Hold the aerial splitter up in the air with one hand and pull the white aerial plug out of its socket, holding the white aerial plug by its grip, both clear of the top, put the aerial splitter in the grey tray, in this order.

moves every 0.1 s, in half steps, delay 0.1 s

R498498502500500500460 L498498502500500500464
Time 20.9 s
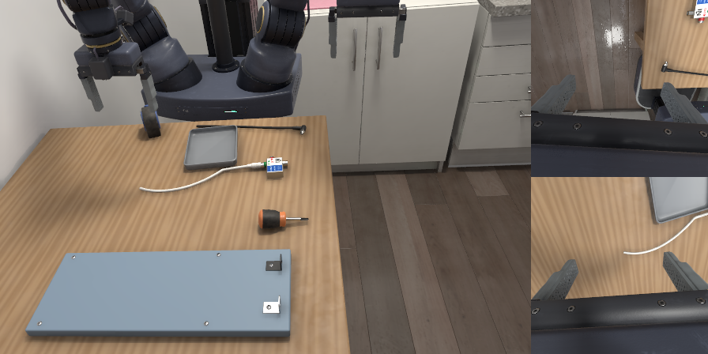C539 R420605440500600500599500483110e399532514 L541594455500600500401500517110e529526532

R502498502500502498460 L496498500500504500500
R510500502502508498460 L490498498498508500500
R522500503504516496500 L478498493498518502500
R534498503506524492460 L467498487498528504500
R540498502508530490460 L459498482496536504500
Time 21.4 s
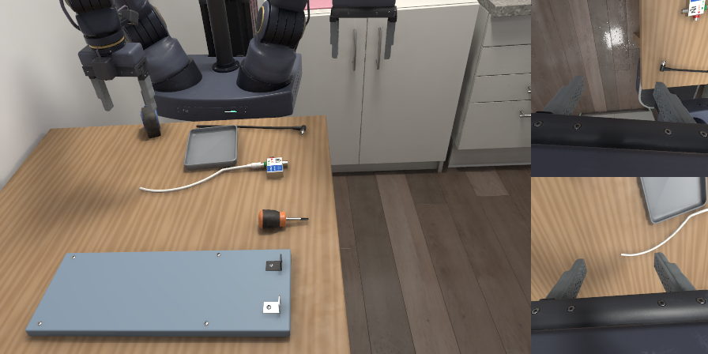C539 R423605440502600502597498476080e400533513 L539594453499600499403499526083e529526531

R544498502508532488460 L455498480496540504500
R546500502508534488472 L453500480496540504500
R548498502508534488500 L453504480496542504500
R546498502508532490500 L453518480496540504500
R546498502508534488500 L455536480496540504500
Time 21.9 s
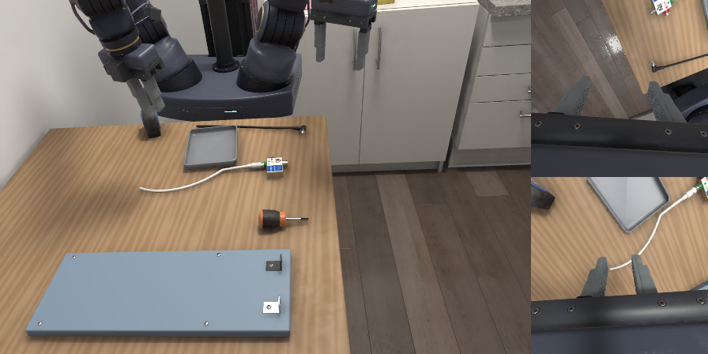C539 R435605440513599508585492448030e404535510 L527595448495600497419498558074e529526528

R546500500508534488500 L455548480496540506500
R546500500510534488500 L453558482496540506500
R546500500510532488500 L455560482496540504500
R546500500508534488500 L455562482496540504500
R546500500508534488500 L455562480496540504500
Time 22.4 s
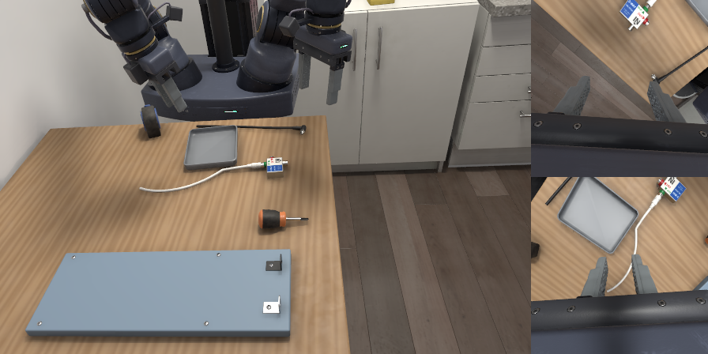C539 R448605439526596510565491425030e408537507 L516609442490599497445497583074e530528520

R546498502508534490500 L455562480496540504500
R546500500508532490500 L455560482496540504500
R546500500508534488500 L455562482496540506500
R544500500508534488500 L455560482496538506500
R544498500508532488500 L457558482496538504500
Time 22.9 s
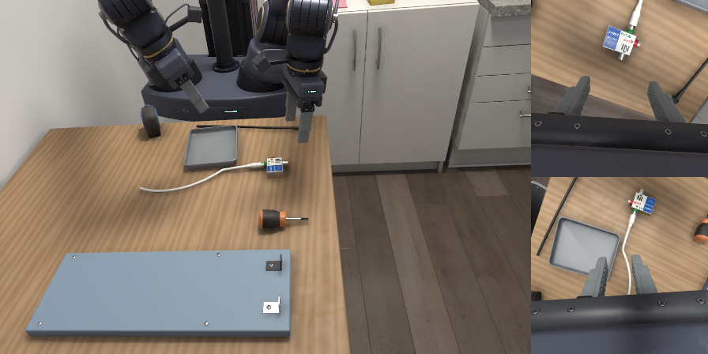C539 R460606438537592508538493408030e411538506 L504626437485599499478498598074e530532508

R536498500506524492500 L465546486496530502500
R524498501504518494500 L476532491496520502500
R512498503502510496500 L486516495498512502500
hold
hold
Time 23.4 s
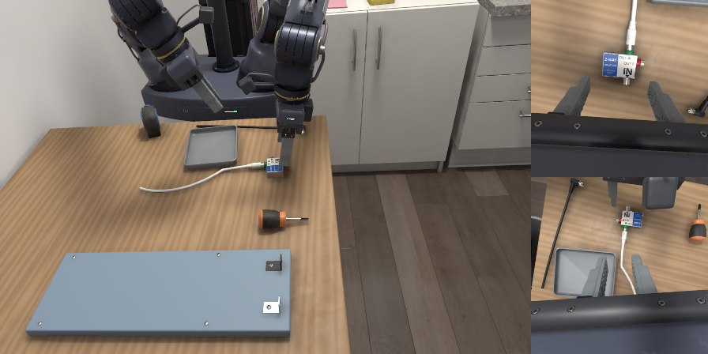C539 R467606438544590505521495402030e413538507 L497635434483598500499500600074e529537498

hold
L498498502
hold
R498498504 L496498504
R498496504 L496496504
R498496504
hold
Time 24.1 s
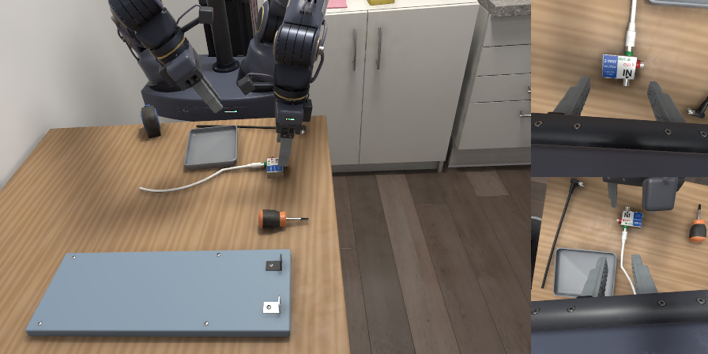C539 R467606438544590505522495402030e413538507 L497635434483598500499500600074e529537498

L500498502
hold
L498504502
L496514502
L494530502
L492546500498500500500
L492548500
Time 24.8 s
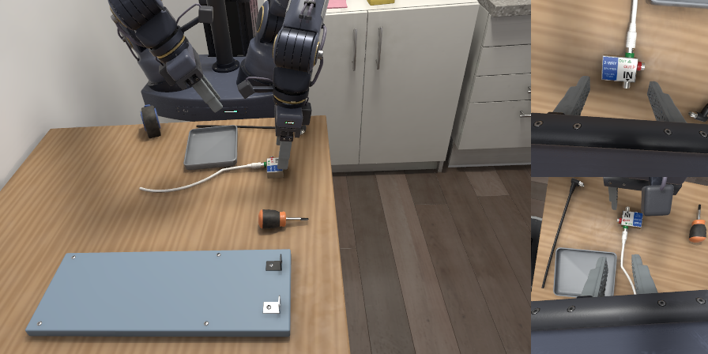C539 R467605438544590505522495402030e413538507 L497638434483598500499500600074e529538497

L494534502
L496518502
hold
hold
L500498502500500500460
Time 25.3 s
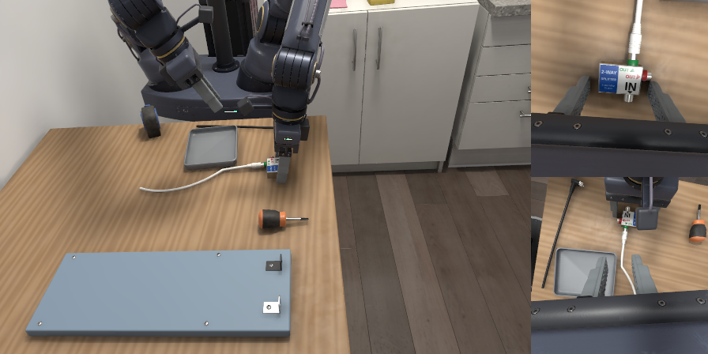C539 R467605438544590505522495402030e413538507 L495646434482598499499501600074e529541493

L498498502500500500460
L498498502500500500460
hold
L500498502500500500460
L500498502500500500460
L498498502500500500490
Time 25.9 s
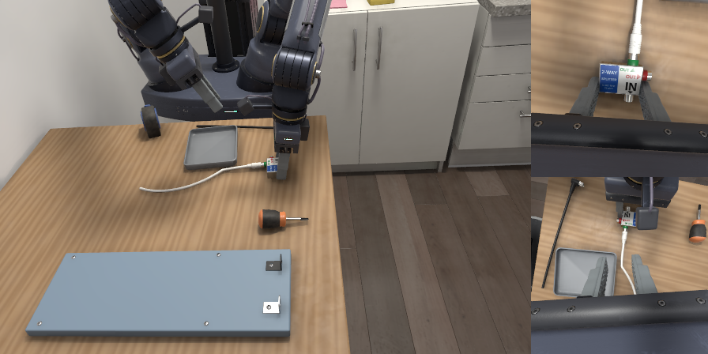C539 R467605438544590505522495402030e413538507 L495646434482598499499500600049e529541493

L498498502500500500490
L498498502500500500490
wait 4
R502498502500504498500 L500482502
R508498500502508498500 L500462502
R516498501502512496500 L498430502
R524498499504518494500 L498406500
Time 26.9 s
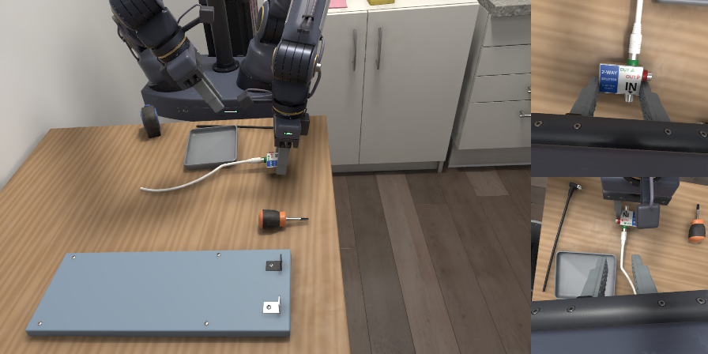C539 R468605438545589505518496402030e413538507 L496641434482598500499500600049e529540494

R528498497504520492500 L498392500
R526498497504520494500 L498396502
R520498499504516494500 L498420502500500498500
R514498501502510496500 L498446502
R506498500500506498500 L498474502
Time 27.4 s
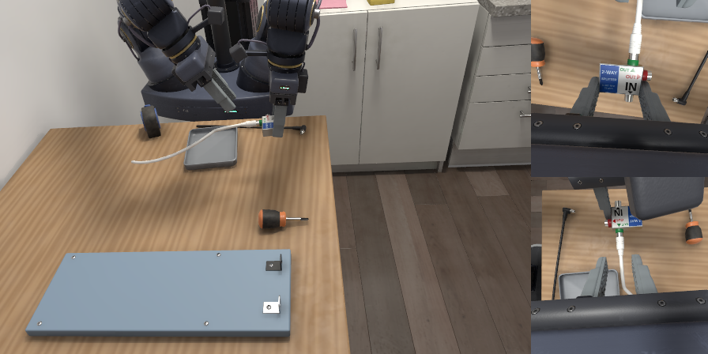C539 R475605437550587501502500400030e415538507 L496618434483599499499501600049e528533504

hold
hold
hold
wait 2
R504508502
R510518502
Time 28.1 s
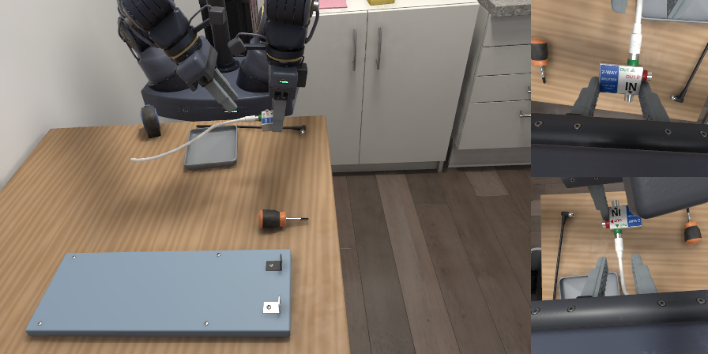C539 R475605437550587500501499400030e416538508 L495616434483599499499500600049e528533505

R520534503500498498500
R524542503
R522540503
R516526503
hold
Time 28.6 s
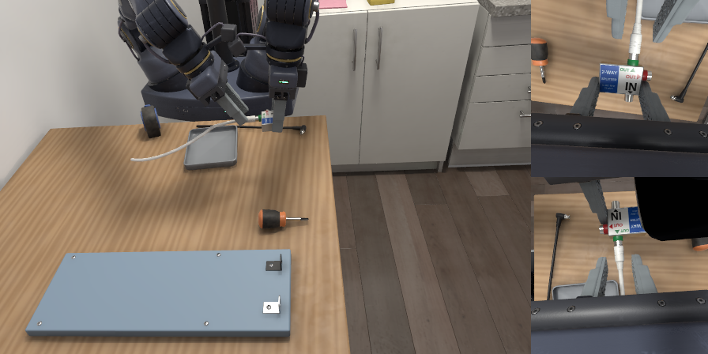C539 R480614437551586500502500400030e418541505 L495616434483599499499500600049e528533505

R500502502
hold
R498498502500500500470
hold
hold
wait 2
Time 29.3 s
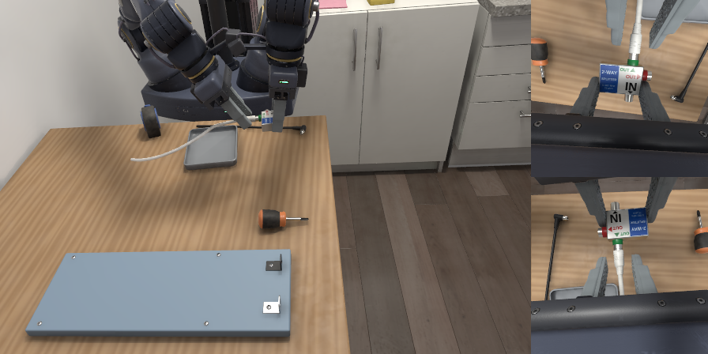C539 R481615437551586500502500400026e419541504 L495616434483599499499500600049e528533505

hold
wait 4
R494498502
R488498501
R476498501
R466500501500500500500
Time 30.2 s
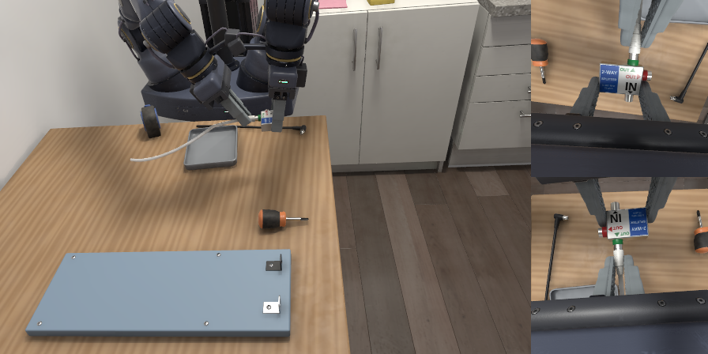C539 R481615437551586500502499400011e419541504 L495616434483598499499500600049e528533505

R456500500
R452500500
R470498503
R484500503
R492498502
